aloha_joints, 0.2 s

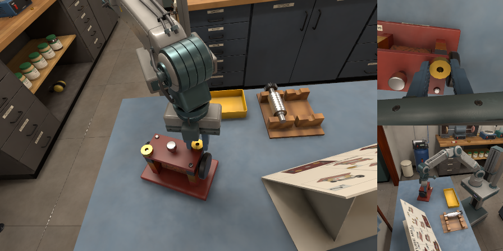R joints 27 46 44 65 -31 79 -138, 679 -59 137, 1 -1 -100, 49 87 0, 29. Torso joints 459. Camera 947 -119 548, -62 11 -77, 32 94 -12
[0.478, 0.805, 0.760, 1.140, -0.539, 1.381, -2.416, 0.26, 0.459]

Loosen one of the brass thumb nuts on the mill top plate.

[0.454, 0.794, 0.715, 1.140, -0.507, 1.371, -2.228, 0.40, 0.459]
